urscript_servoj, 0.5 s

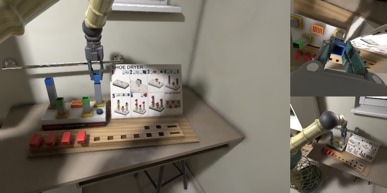R joints 124 18 38 95 -54 -53 20, 791 -81 254, 1 0 -100, 48 -88 0, 31. Torso joints 712. Camera 72 -561 633, 83 24 -51, 32 -95 6
servoj([2.1586, 0.3132, 0.6546, 1.6505, -0.9348, -0.9268, 0.3518])
rq_move(184)
set_torso([0.712])

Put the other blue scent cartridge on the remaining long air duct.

servoj([2.1435, 0.3064, 0.6469, 1.6441, -0.9384, -0.9119, 0.3517])
rq_move(197)
